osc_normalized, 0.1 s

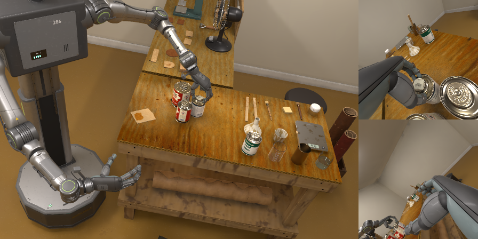R 684 64 1105, -42 91 0, 91 42 5, 105, tips 18 -5 148, 25 117 150, 5 117 149, -15 118 145, -33 118 125. L 433 707 998, -1 0 -100, -81 -58 1, 47, tips 18 -24 148, 29 -89 149, 7 -89 149, -12 -48 75, -26 -47 68. Camera 1425 -418 2250, -51 51 -70, 60 79 14

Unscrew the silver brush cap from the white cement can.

[0.001, 0.002, -0.001, 0.000, 0.000, 0.000, -0.84, 0.000, 0.000, 0.000, 0.000, 0.000, 0.000, 0.000, 0.000, 0.000, 0.000, 0.000, 0.000, 0.000, 0.000, 0.000, 0.000, 0.005, 0.000, 0.001, -0.002, -0.146, 0.14, 0.000, 0.000, 0.000, 0.000, 0.000, 0.000, 0.000, 0.000, 0.000, 0.000, 0.001, 0.008, 0.000, 0.000, 0.000]
